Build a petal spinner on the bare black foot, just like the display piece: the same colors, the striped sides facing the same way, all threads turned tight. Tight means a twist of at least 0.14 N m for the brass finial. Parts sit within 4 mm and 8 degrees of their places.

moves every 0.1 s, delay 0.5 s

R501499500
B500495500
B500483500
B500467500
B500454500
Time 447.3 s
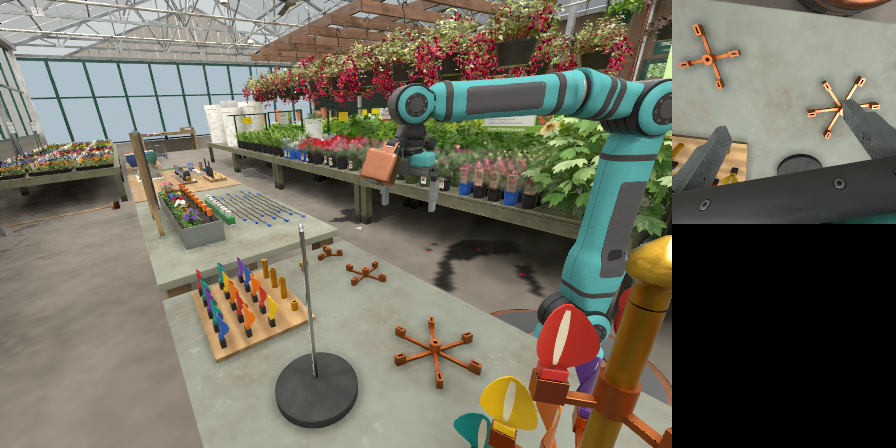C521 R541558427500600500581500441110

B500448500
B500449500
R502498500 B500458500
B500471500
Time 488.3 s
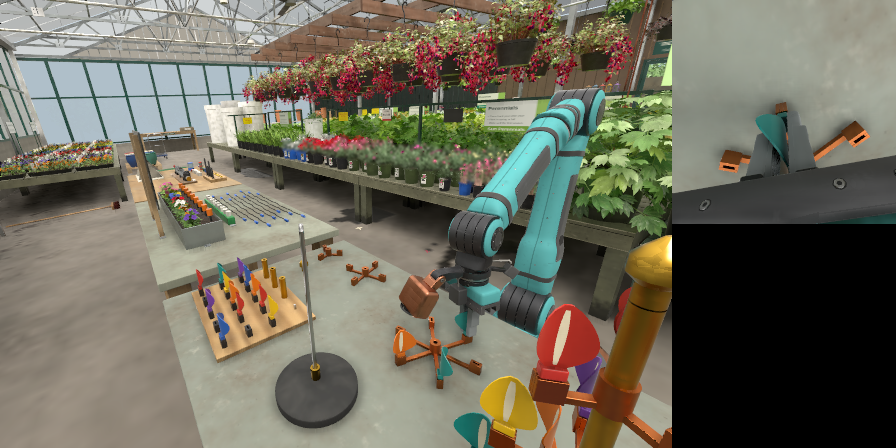C521 R568620386502600495532495405009

R501497501
R501487501
R500475501
R500462501
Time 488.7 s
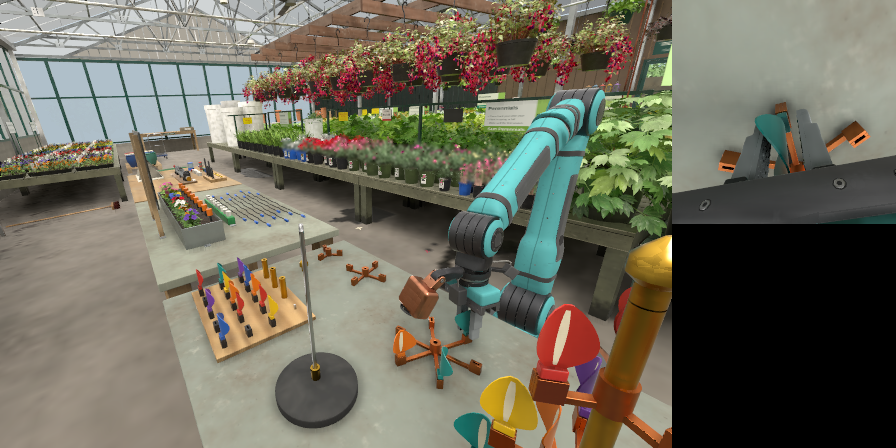C521 R568621386502600495532495405026

R498455501
R486453506500502500500
R472457512501504500503
R454468519501508500500
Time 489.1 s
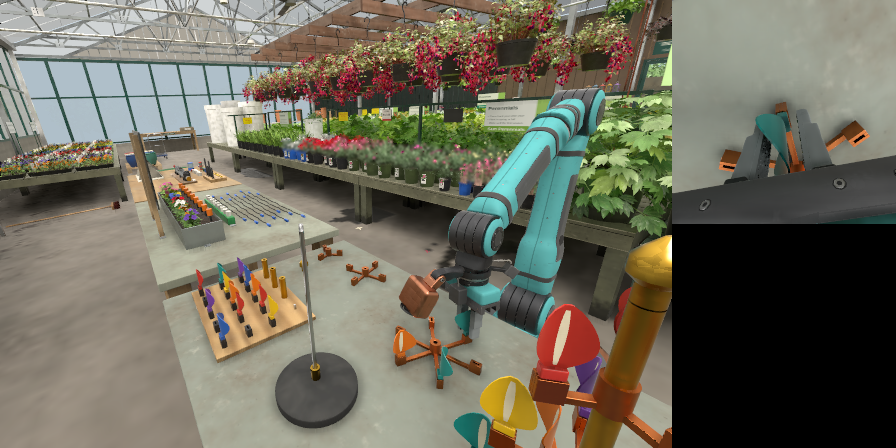C521 R568619386502600495532495405026

R441479523500513500500
R434489526500518500500
R432495528500522500500
R432500528501524500500
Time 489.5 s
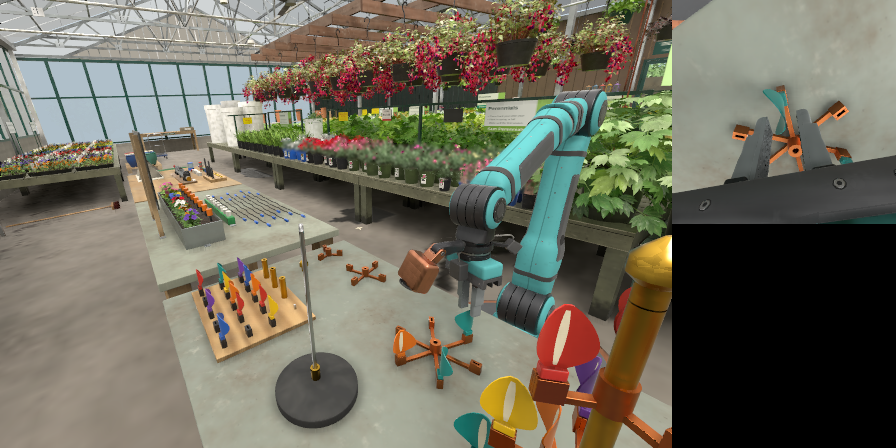C521 R566604387501600495531495405026

R431502528501526501500
R431503528501526501500
R431503528501526501500
R432503528501526501500
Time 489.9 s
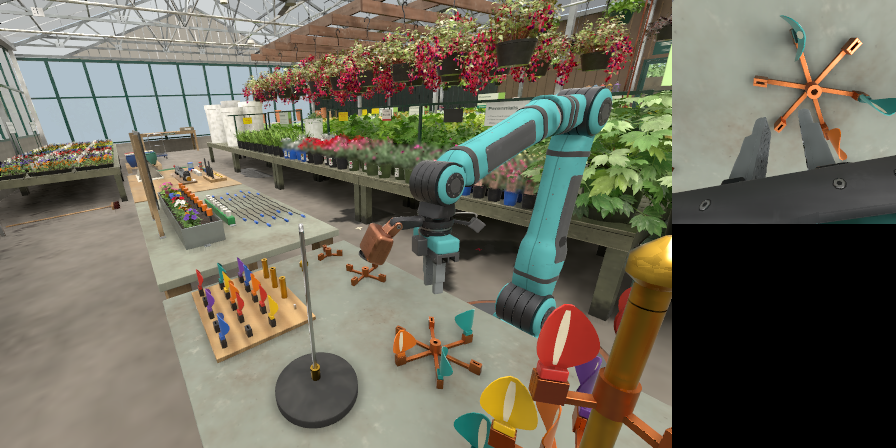C521 R546594394501600495516495401029

R432503528501526501500
R432503528500526501500
R432503528500526501500
R432503528500526501500
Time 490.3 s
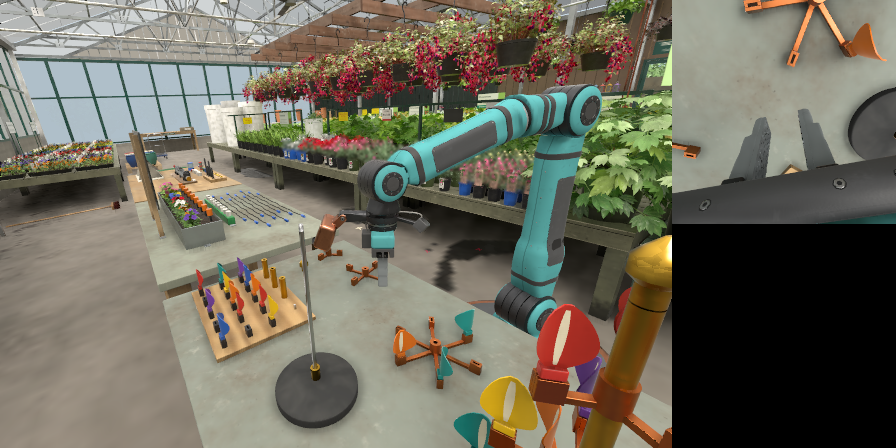C521 R519595403500600495483495402029

R432503527501525500500
R432503527501523500500
R432503527501520501500
R434502527500515501500
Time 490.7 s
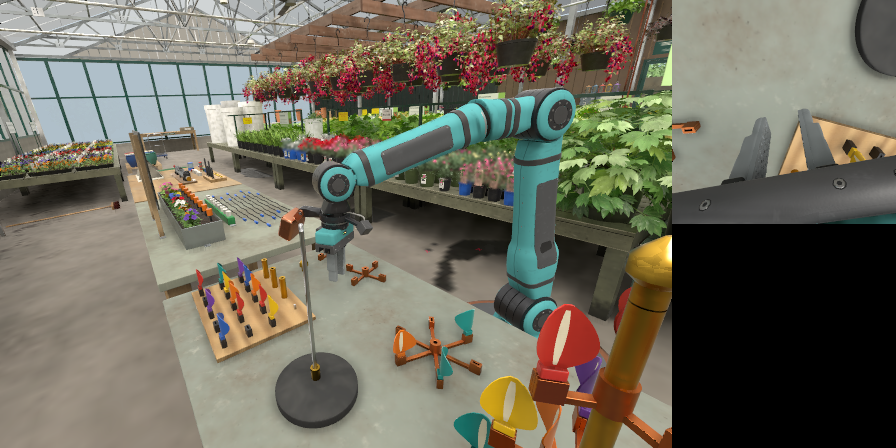C521 R493596412498600495451495413029

R437502526500510501500
R448502521
R463501515
R480499508
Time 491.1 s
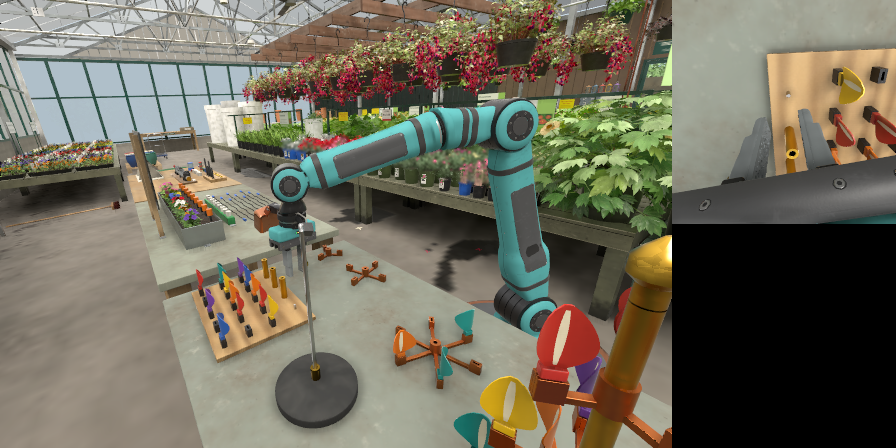C521 R466597422497600497426496433029

hold
hold
hold
hold
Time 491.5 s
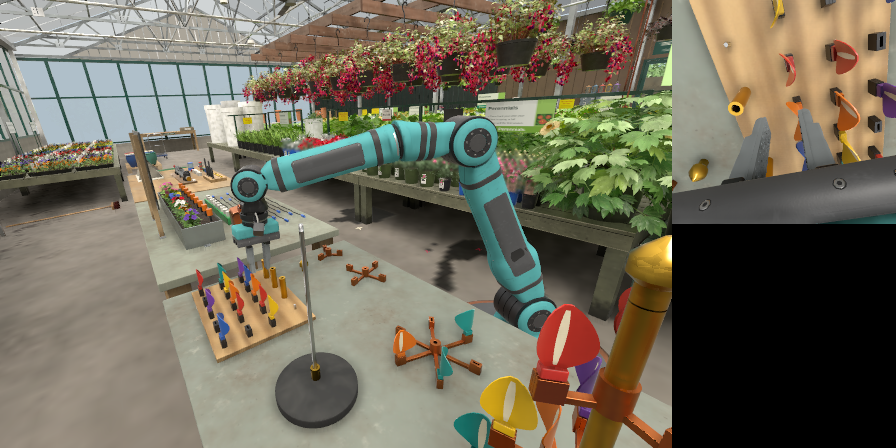C521 R442598430497600497416496445029

hold
hold
R502498500
hold
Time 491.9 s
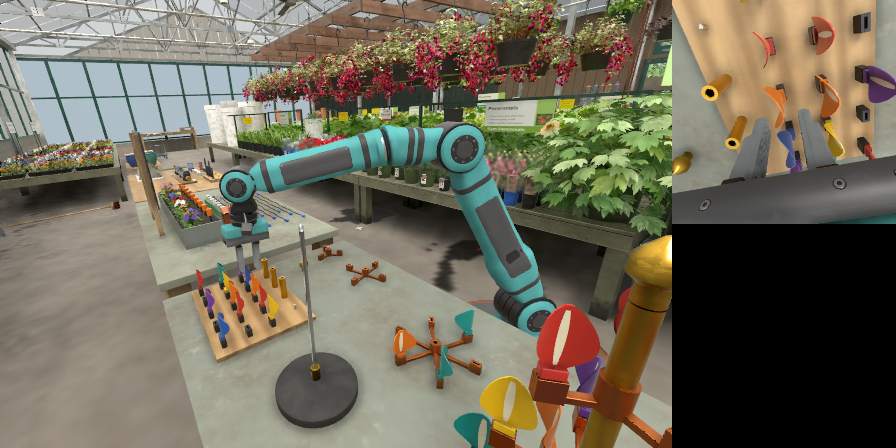C521 R436599432496600497417495445029

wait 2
R501506500
R501515500500501500500
R501527500
R501532500
R501531500
R502527500
R501520500
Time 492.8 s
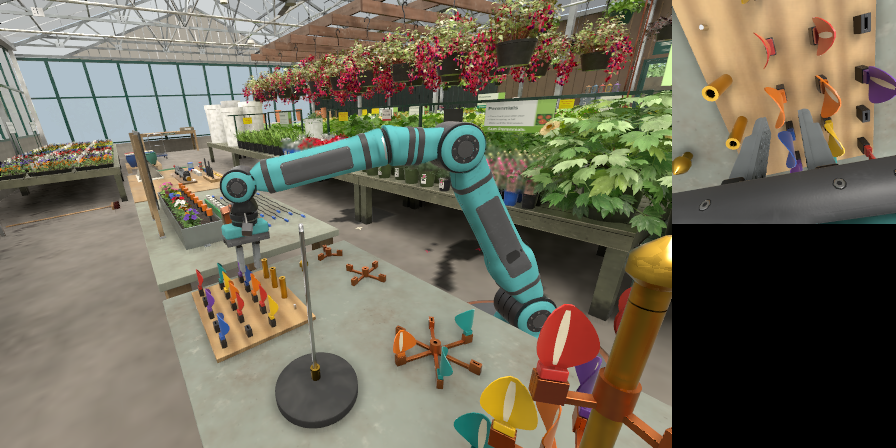C521 R437599432496600497417495445029

R501514500
R501507500
R502502500500500500471
hold
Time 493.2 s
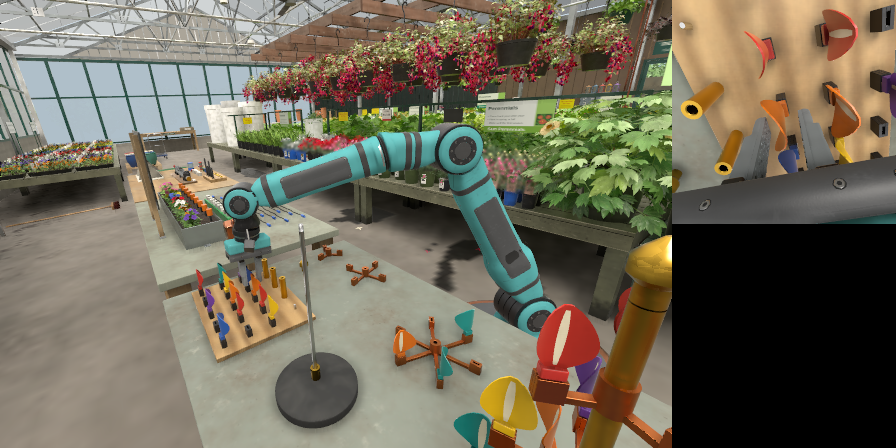C521 R436611432496600497416495446029

hold
hold
R501497501
R501490501
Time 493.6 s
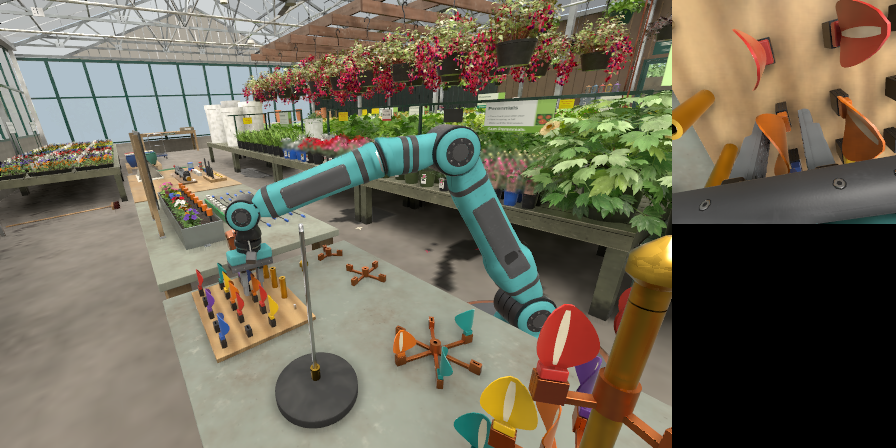C521 R436617432496600497416495446029

R502481500
R507473498500499500500
R515471495500497500500
R534476490500492500500
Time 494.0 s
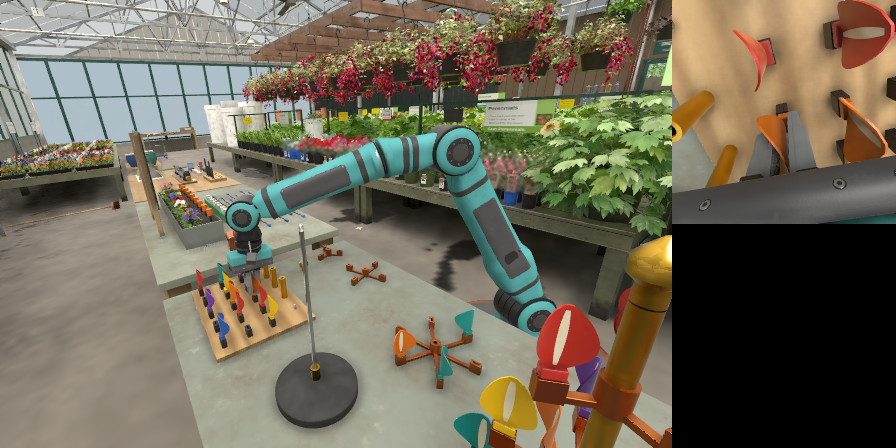C521 R436618432496600497416495446009

R552483484500484500500
R566491479500471500500
R570497477500460500500
R571501477500452500500
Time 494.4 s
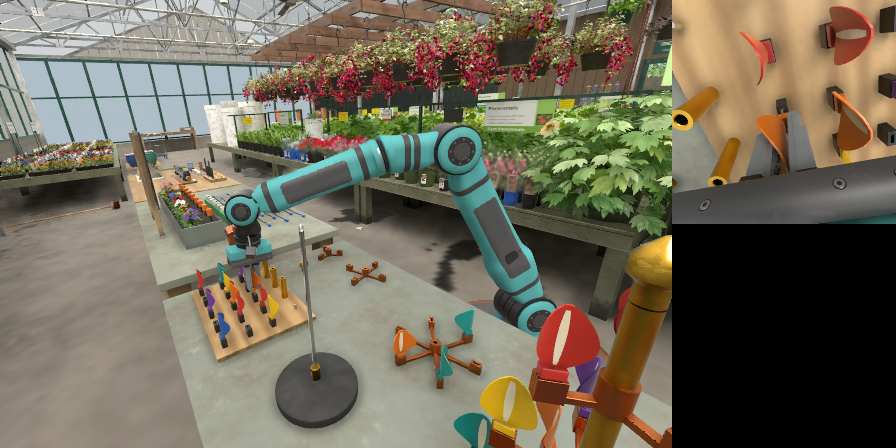C521 R437612432496600497416495446009

R571503478500448500500
R572503478500445500500
R572502478499445499500
R572502477499445499500
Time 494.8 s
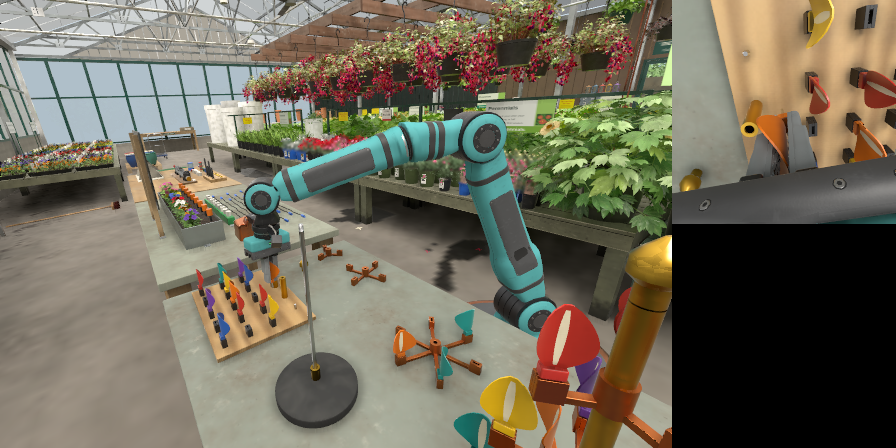C521 R454606427497600497429495429009

R571502477500445499500
R571502478500444499500
R571502478500445499500
R571502478499448499500
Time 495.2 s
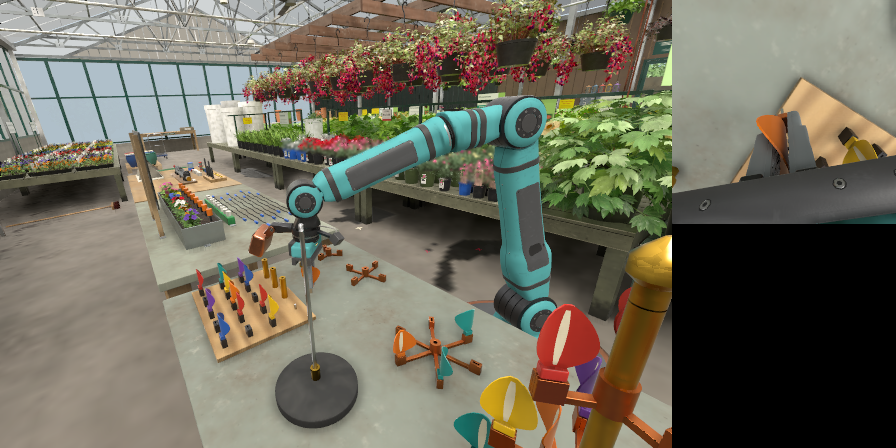C521 R481607420499600496489496401009

R571503478499454499500
R570503478499465499500
R566502479499476499500
R554501483499487499500
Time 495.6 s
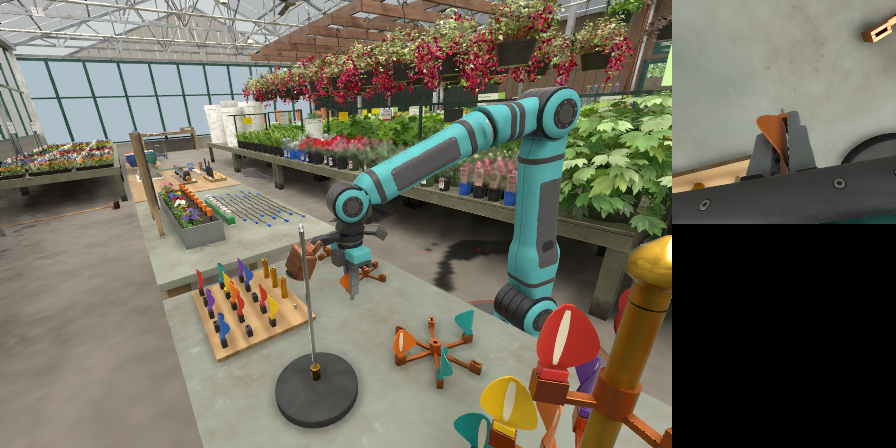C521 R508608412502600497559496419009

R540500488500494499500
R522500493
hold
hold
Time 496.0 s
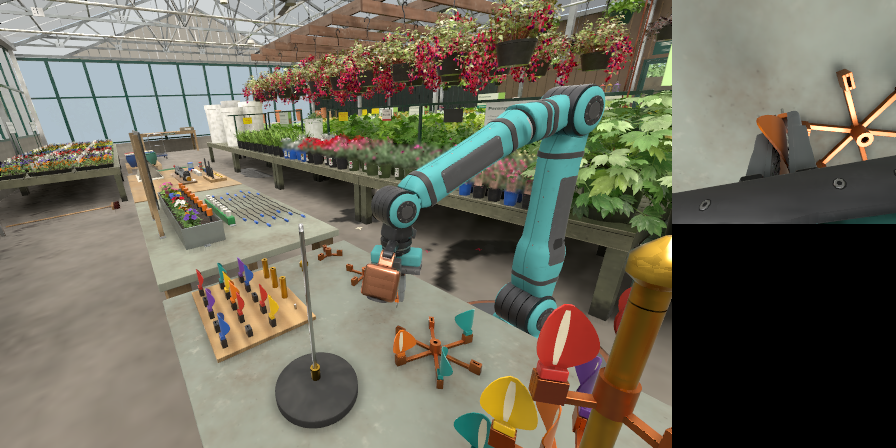C521 R535610405504600499595496468009

hold
hold
hold
R501504500
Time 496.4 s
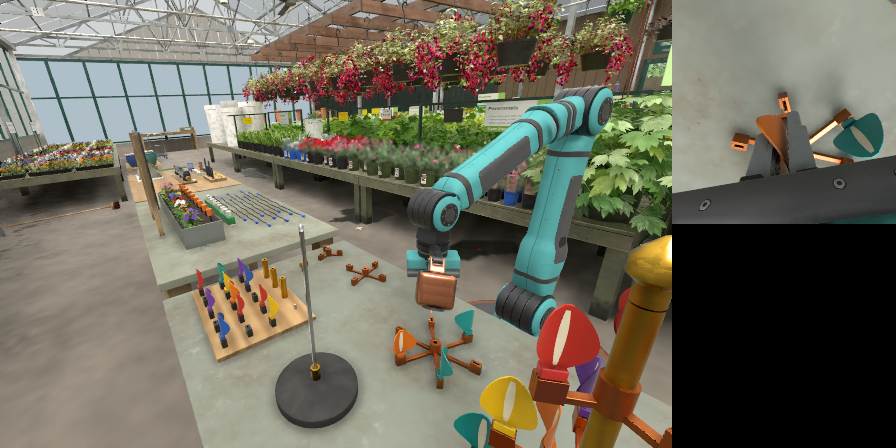C521 R552611400504600500598496480009

R500510500
R500513501
R500513501
R501512501
R501511500
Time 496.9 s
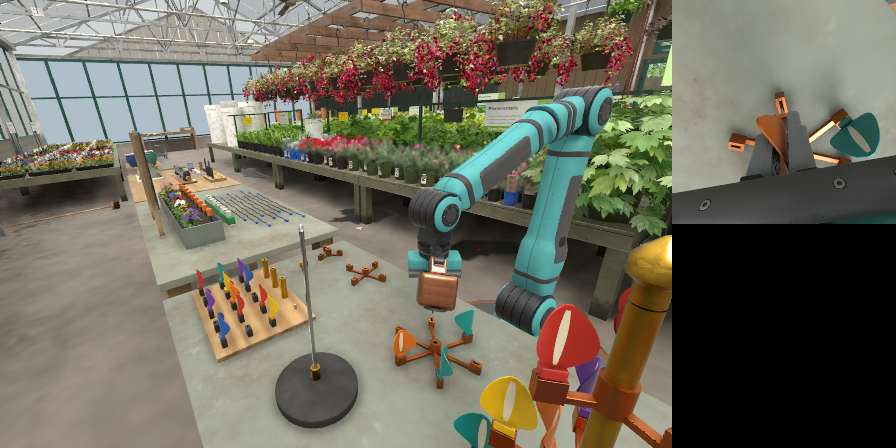C521 R552611400505600500598495480009

R501510500
R501510500
hold
hold
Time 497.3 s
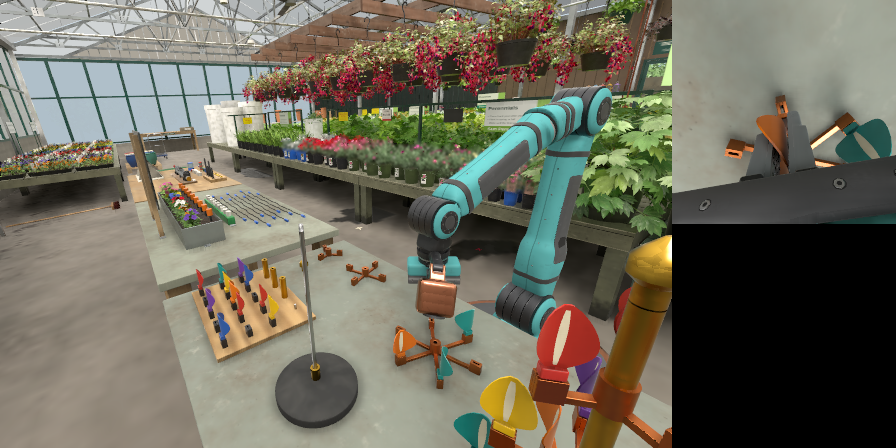C521 R552615400505600500598495480009

R501499501
hold
hold
hold
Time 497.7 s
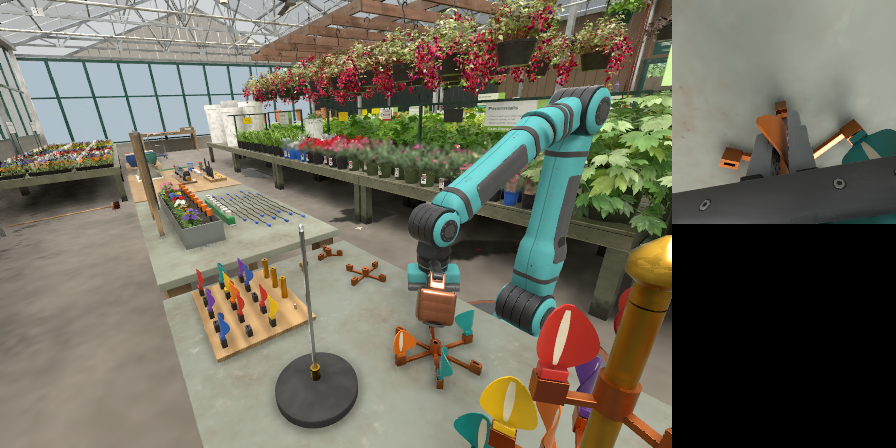C521 R552620400505600500598495480009

hold
R500500501
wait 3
R501500501500500500517
hold
hold
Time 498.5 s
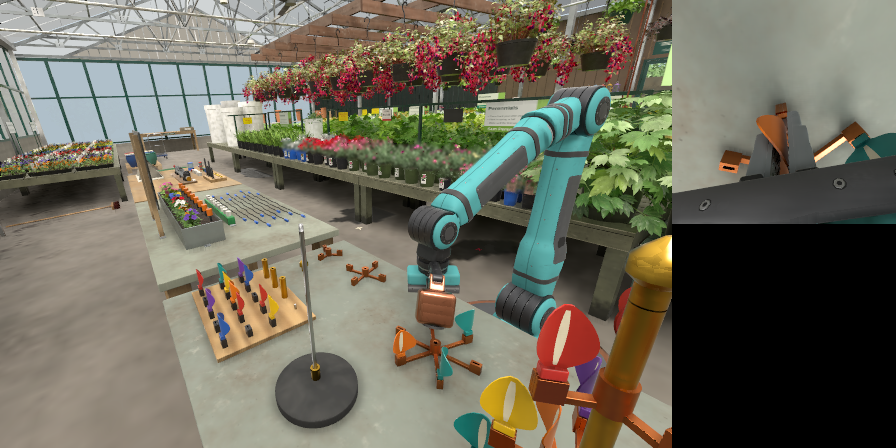C521 R552620400505600499598495480009

hold
R501493500
R501483500
R500470500
R500460500
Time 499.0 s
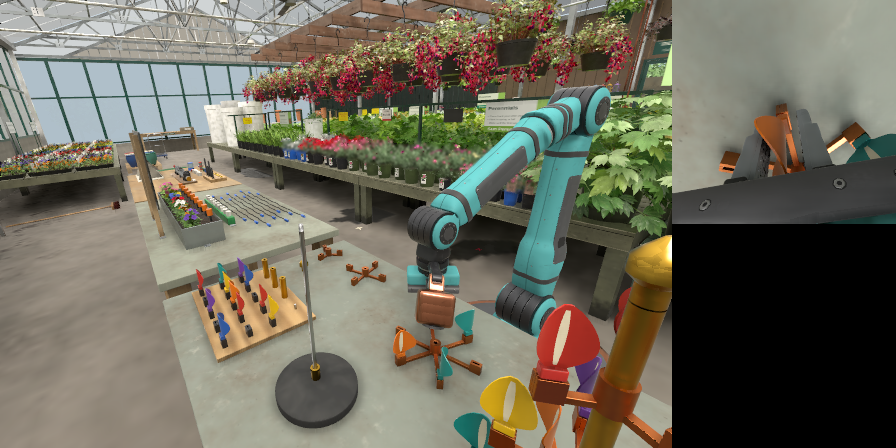C521 R552621400505600499598495480026

R494455503
R485454507500499501500
R469460513500498501503
R454469519500496500500
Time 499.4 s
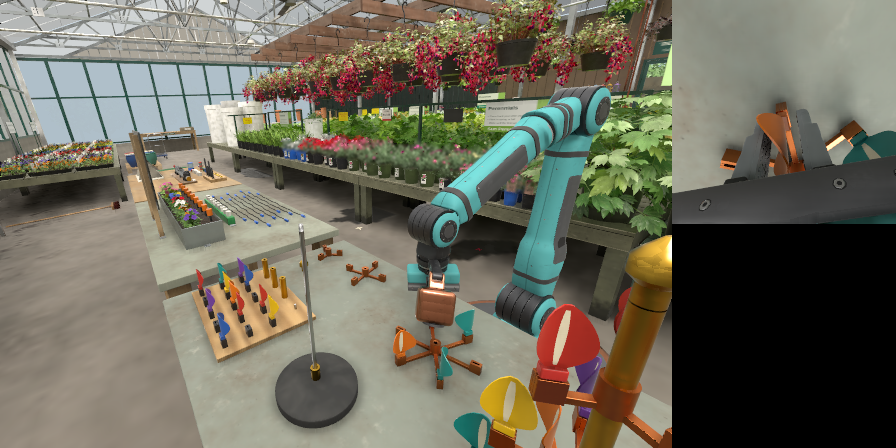C521 R552618400505600499598495480026

R442480524500494500500
R437489526501492501500
R435494527501490502500
R435497527501488502500
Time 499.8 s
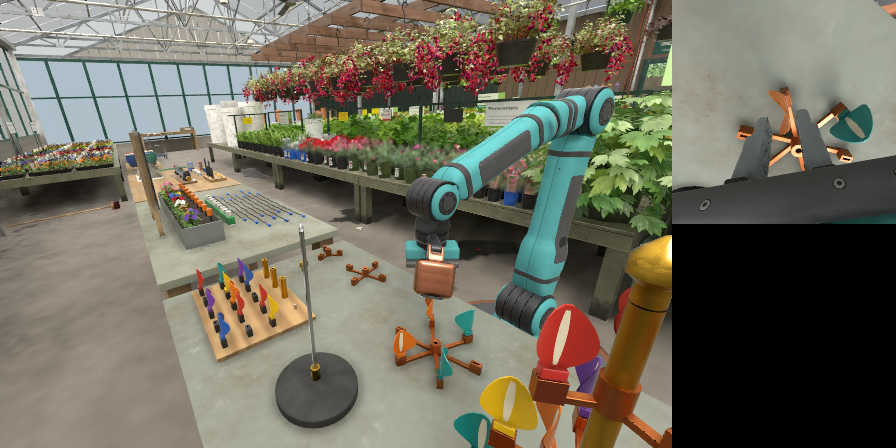C521 R550603401504600499598495480026

R435499527501487502500
R435500527501487502500
R435500526500487502500
R435500526500487502500
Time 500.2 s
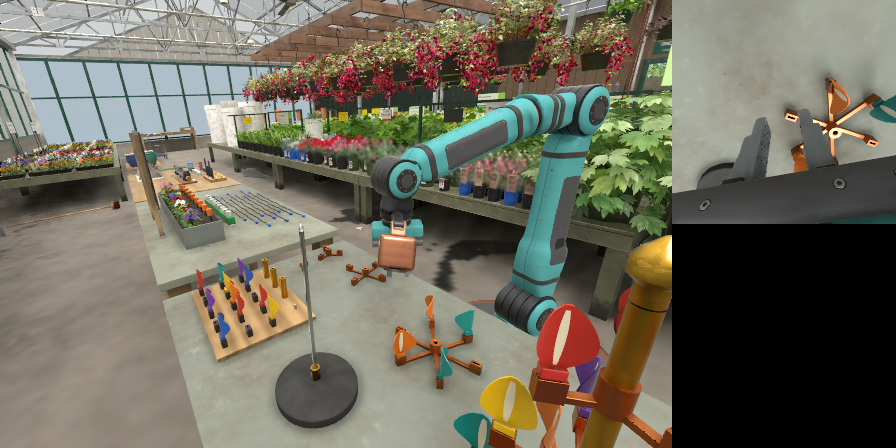C521 R529594408504600499599496488029

R436500526500487503500
R436500526501487503500
R436500526501487503500
R436500526500487502500
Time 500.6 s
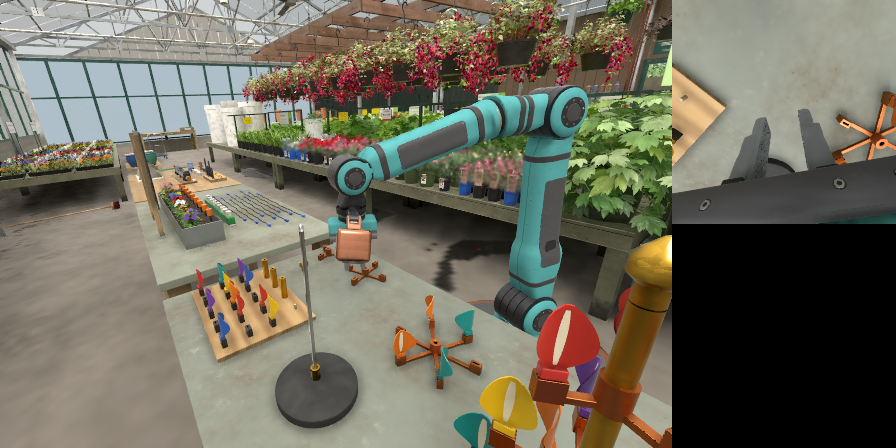C521 R504593417502600500600498504029

R436500526500487502500
R436499526500487502500
R436499526500487502500
R436499526500488502500
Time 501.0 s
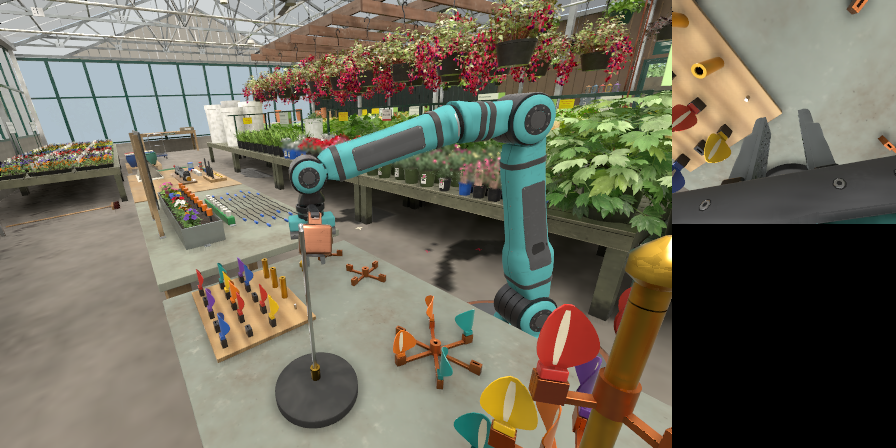C521 R479593426500600499598500521029

R436499526500490502500
R437500526500491502500
R438501525500493502500
R440504524500496501500
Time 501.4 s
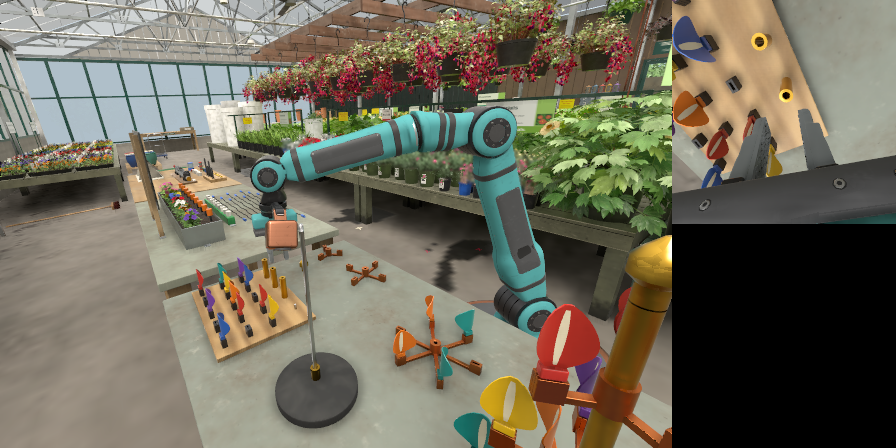C521 R454593435498600499593502537029

R450508520500498501500
R465513514
R481511508
hold
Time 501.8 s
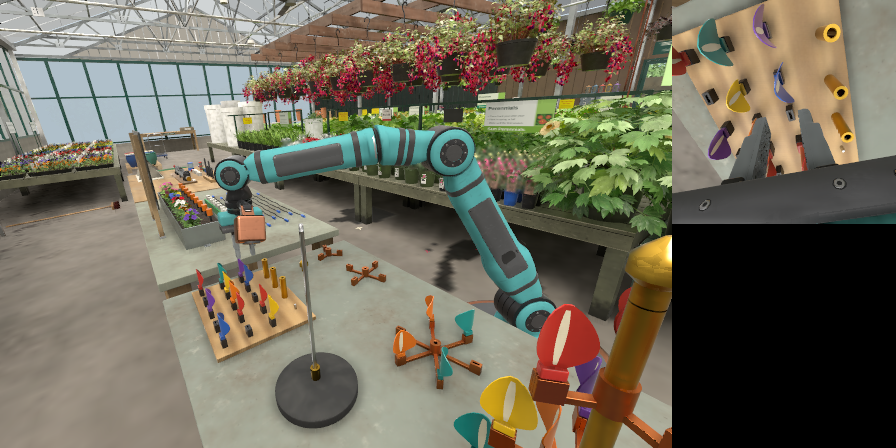C521 R428593444497600498586504550029

hold
hold
R501499500
R501500500
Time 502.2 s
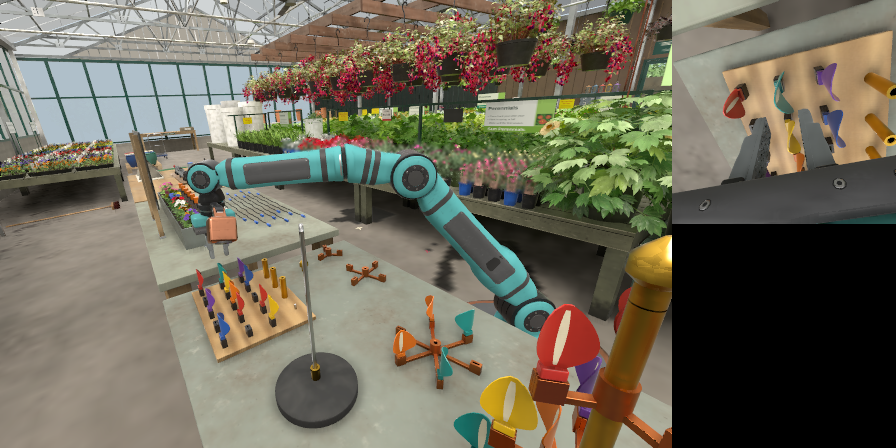C521 R408597451497600497584504554029

R501507500
R502515500500499500500
R502526500
R502531500
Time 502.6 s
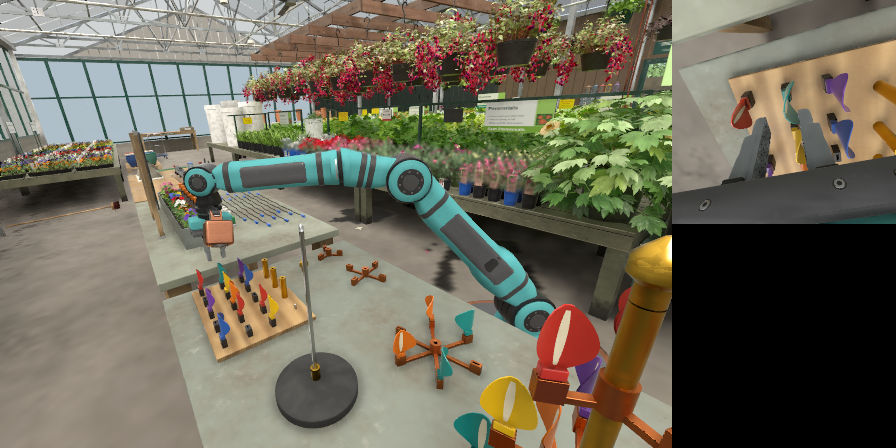C521 R406598451496600497584505554029

R501531500
R501526500
R501520500
R501514500
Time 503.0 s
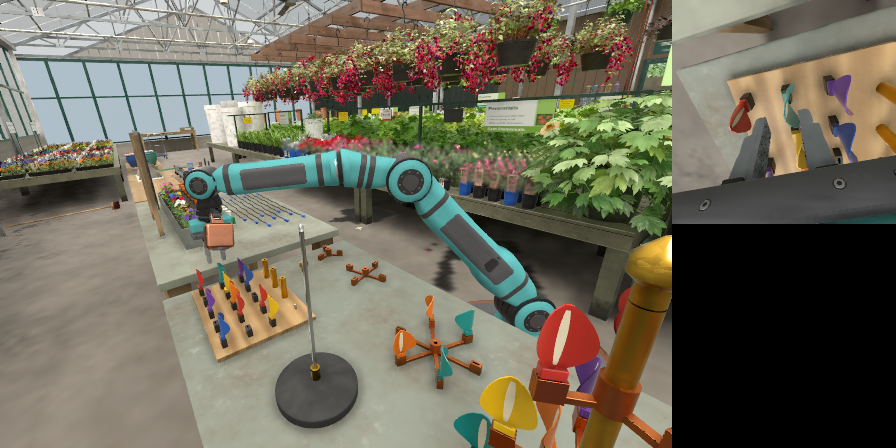C521 R406602451496600497584505554029

R501507500
R501501500500500500471
hold
hold
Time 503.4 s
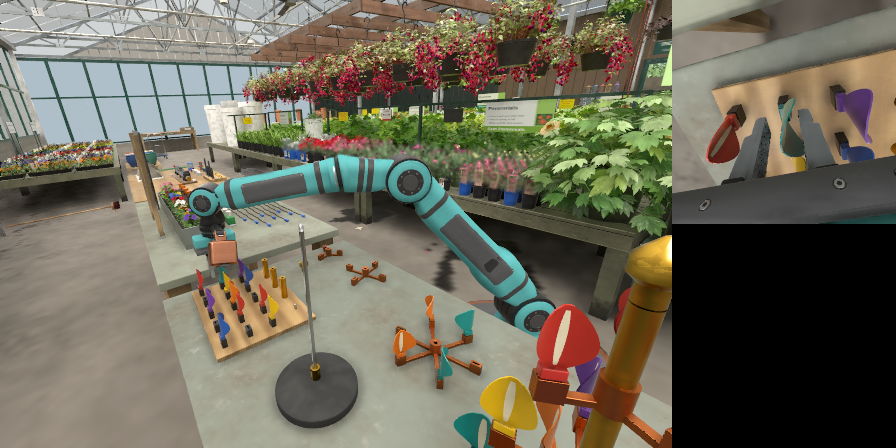C521 R406614451496600497584505555029

hold
R501497501
R502491501
R502482500
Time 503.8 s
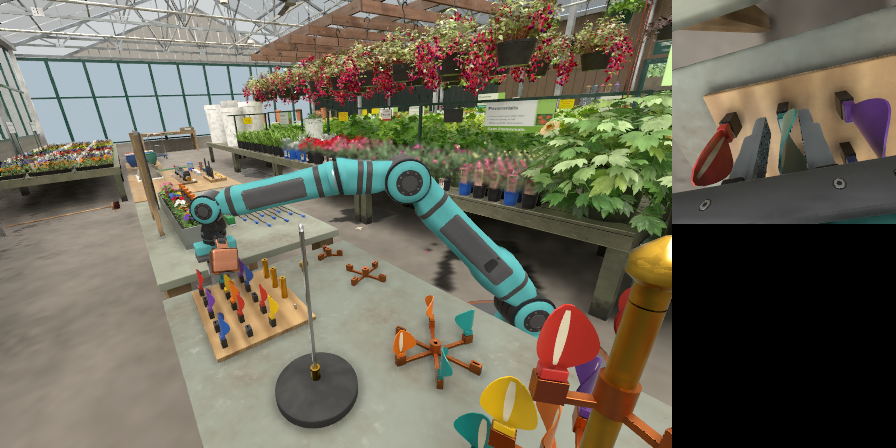C521 R406618451496600497584505555023

R502469499500501501500
R504458499500502500500
R511449495500507500500
R521444490500513500500
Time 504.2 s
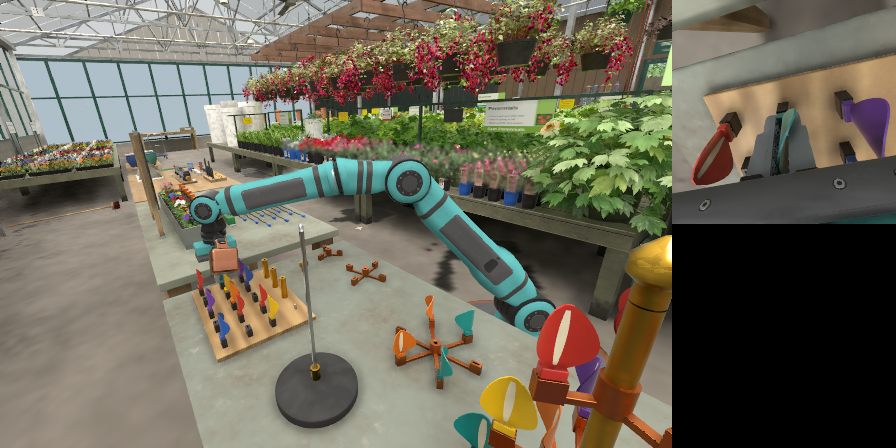C521 R406617451496600497584504555009

R535450483500521501500
R547462477500528500500
R555479473500536500500
R560492470500543500500
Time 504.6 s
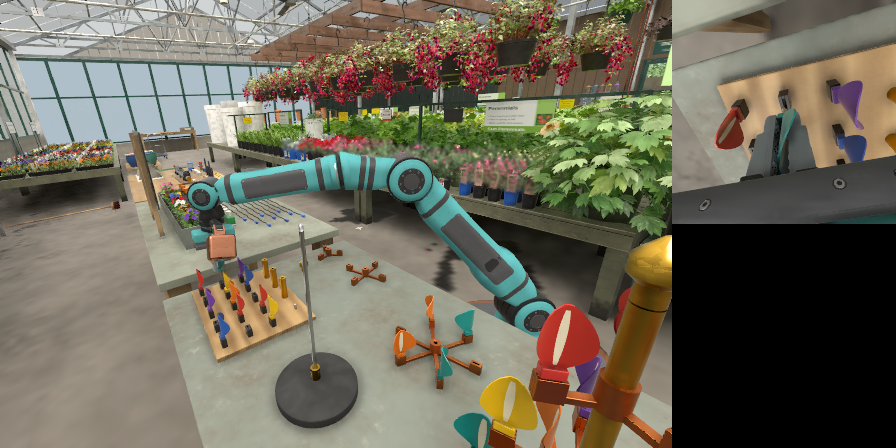C521 R407606451496600497585505553009

R562503470500547500500
R562508469499548500500
R561512470499549500500
R561512470499550500500
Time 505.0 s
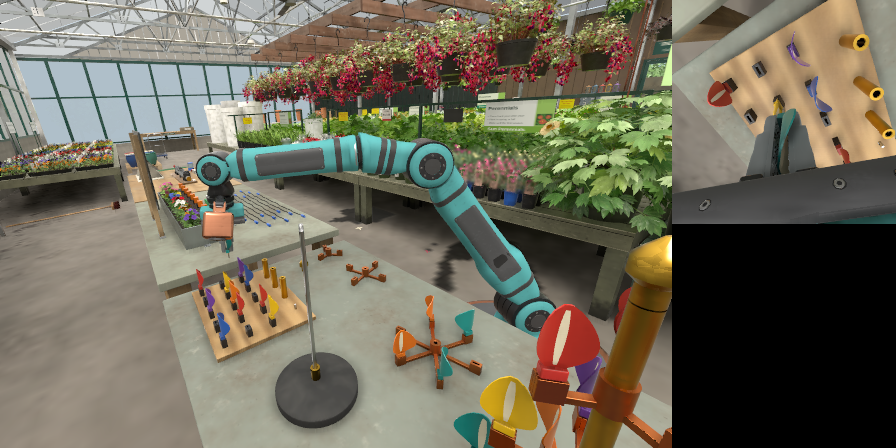C521 R421589445495600499597505525009

R562512469500550500500
R562512469500549500500
R562512469500549500500
R562512470500550500500
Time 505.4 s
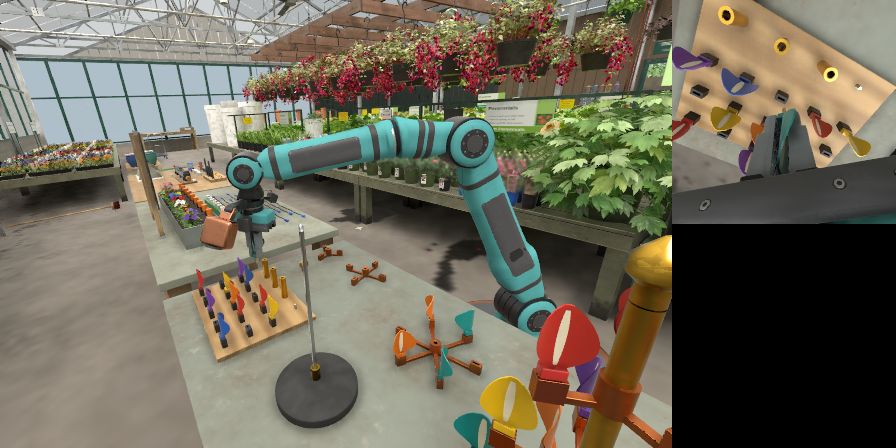C521 R444591434496600502593505464009

R562512470500550500500
R562513469500549500500
R561513469499548500500
R561512469499546500500
